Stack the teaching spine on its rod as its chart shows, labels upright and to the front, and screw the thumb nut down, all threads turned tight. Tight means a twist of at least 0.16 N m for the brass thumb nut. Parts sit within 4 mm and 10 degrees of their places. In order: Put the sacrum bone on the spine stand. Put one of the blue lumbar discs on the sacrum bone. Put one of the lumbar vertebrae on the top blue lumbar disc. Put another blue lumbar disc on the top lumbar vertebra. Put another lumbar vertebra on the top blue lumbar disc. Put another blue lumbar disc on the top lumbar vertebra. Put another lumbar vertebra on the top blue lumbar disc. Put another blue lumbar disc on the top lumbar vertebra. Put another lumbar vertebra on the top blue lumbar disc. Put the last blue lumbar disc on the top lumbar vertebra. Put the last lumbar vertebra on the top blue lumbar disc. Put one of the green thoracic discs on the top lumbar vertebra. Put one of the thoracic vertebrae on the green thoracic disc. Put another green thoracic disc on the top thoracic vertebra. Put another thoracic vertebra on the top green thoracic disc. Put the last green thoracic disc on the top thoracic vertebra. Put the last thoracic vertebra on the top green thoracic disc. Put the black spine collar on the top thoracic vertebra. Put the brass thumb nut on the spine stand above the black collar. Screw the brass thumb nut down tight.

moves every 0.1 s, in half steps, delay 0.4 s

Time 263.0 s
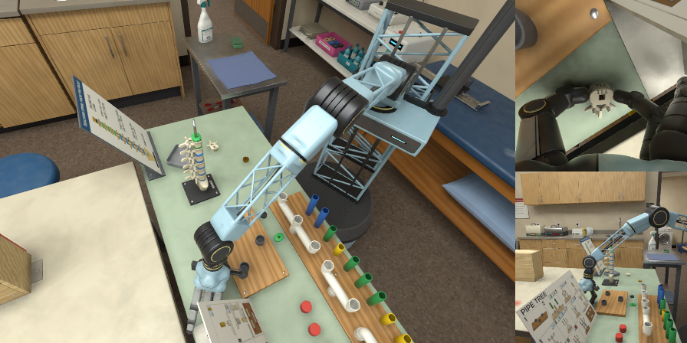C551 R482729306496598481482481403037t500469658i530624658m500529660r470624658e557597382

Rt500504499i500492505r500492506
Ri500492505r500492505
R500496500i500492505r500492505
R500490500i500492505r500493504
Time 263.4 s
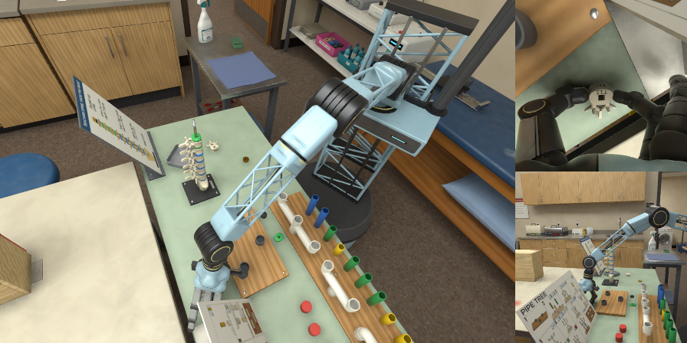C551 R482729306496598481482481403036t500469658i530614665m500528659r470615665e557597382

R500480500i500492504r500492504
R500474500i500491504
R495466508i500493504r500494503
R487454520r500494503
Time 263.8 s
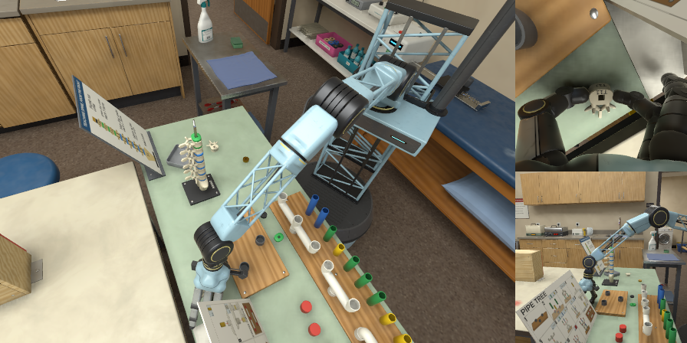C551 R482728306496598481482481403036t500469658i530604671m500528659r470605671e557596382

R477440534502496499500
R471428544502494499500
R468416554500492500500
R467404564500488500500
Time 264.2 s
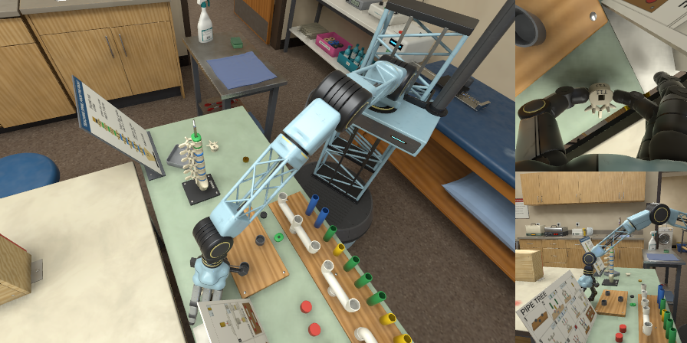C551 R480719309496598481483481403036t500469658i530596676m500528659r470597676e557590384

R466400569502486499500
R468400573502484499500e494436551
R470400576502482499500
R472398579502482499500
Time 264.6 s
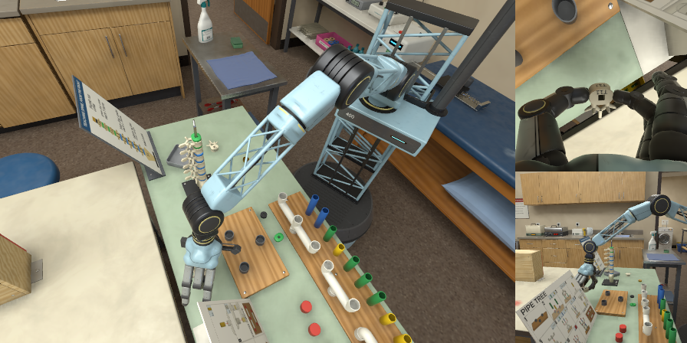C551 R473700322497598481490481402036t500469658i530595677m500528659r470595676e555577393

R473400581502482499500
R475402584502480499500
R480404584501480497500
R482406587501480497500
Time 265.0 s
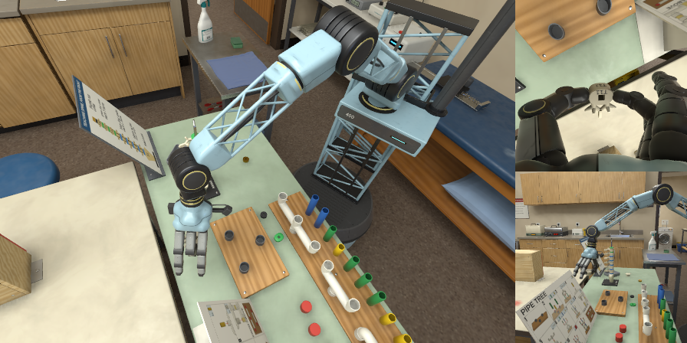C551 R467681336499598481501481402036t500469658i530595677m500528659r470595676e554562406

R484408591502480499500
R485408592502480499500e510454553
R488408593502482499500
R492412595501482497500
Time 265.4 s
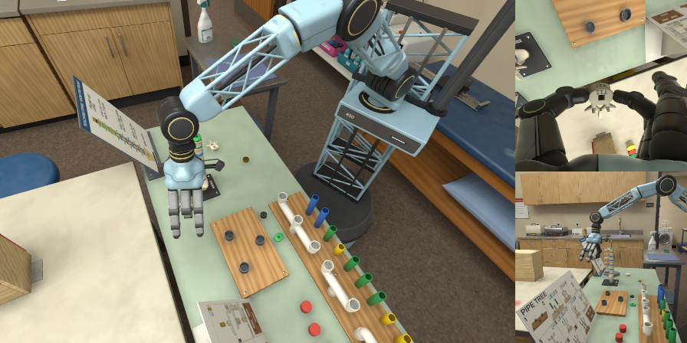C551 R463660355502598481516481403036t500469658i530595677m500528659r470595676e555549420

R493418597501484497500
R495422596502486499500
R497430589502486499500
R501438584501488497500
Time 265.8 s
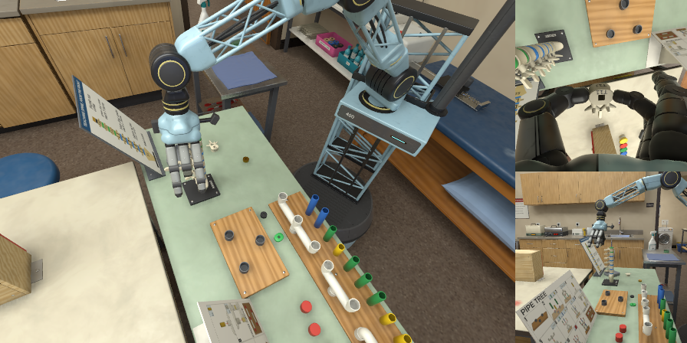C551 R461638378505598482531481407036t500469658i530595677m500528659r470595676e558538432

R502452574501492497500
R503462564t500504498m500495499
R504476554502496499500
R503490543
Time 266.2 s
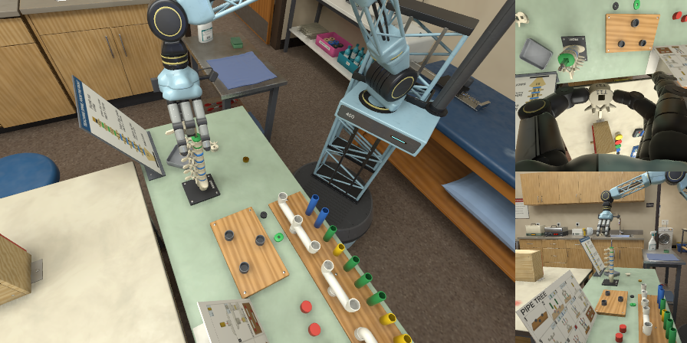C551 R461624397507598482539481410036t500469658i530595677m500528659r470595676e562531444

R503500527
R502502511
R501500502
hold
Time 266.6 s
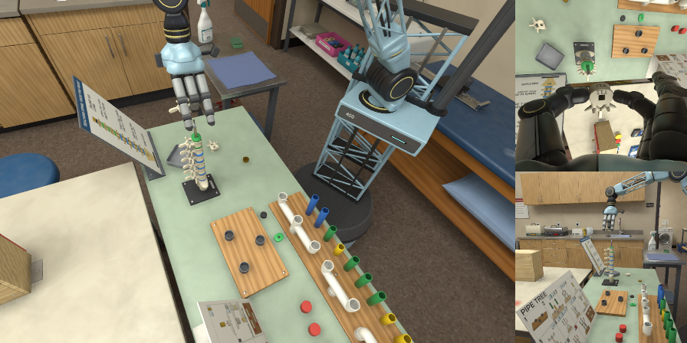C551 R461620408508598483542481411036t500469658i530595677m500529660r470595676e564527449

hold
R500518500
R498536501
R499546503
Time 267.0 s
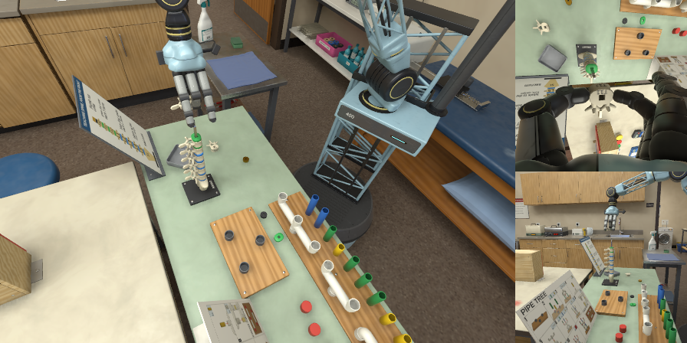C551 R462620409508598483541481411036t500469658i530595677m500529660r470595676e564527450

R501544502
R503536501
R500530500
R500522500
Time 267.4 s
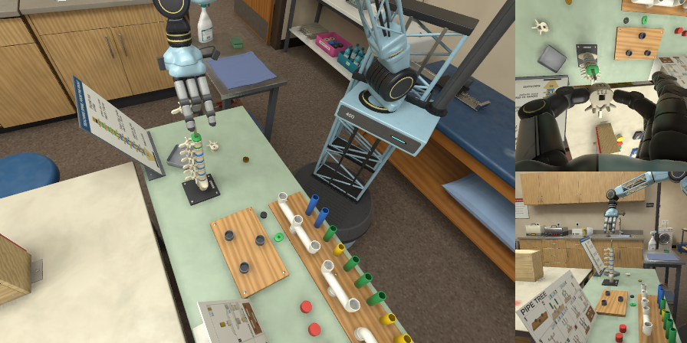C551 R461628409508598483541481411036t500469658i530595677m500529660r470595676e563528450

R500520500
R500524500
R500530500e495506492
R500532500e495506492
